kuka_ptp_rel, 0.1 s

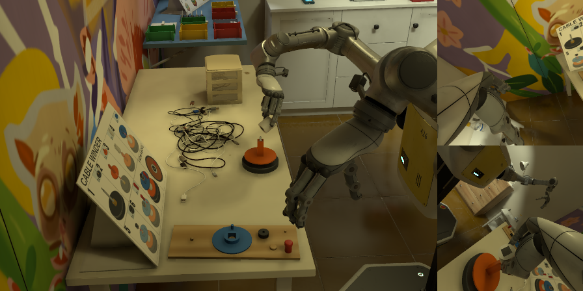R joints 51 93 -35 119 149 -61 -77, 487 -266 145, 20 36 -91, -27 91 30, 21, tips 14 24 134, 17 74 136, 7 48 68, -11 47 60. L joints 110 103 -67 99 -90 99 -137, 476 452 368, 1 0 -100, -91 -42 0, 104, tips 9 10 133, 25 -112 135, 6 -113 135, -11 -113 131. Torso joints 482. Base. Camera 636 1067 838, 1 -86 -50, -100 1 -3

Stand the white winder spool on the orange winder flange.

R: PTP_REL {A1 1.41, A2 -0.81, A3 -1.08, A4 -0.80, A5 -0.65, A6 -0.16, A7 6.18}
R: GRIP(5.4)
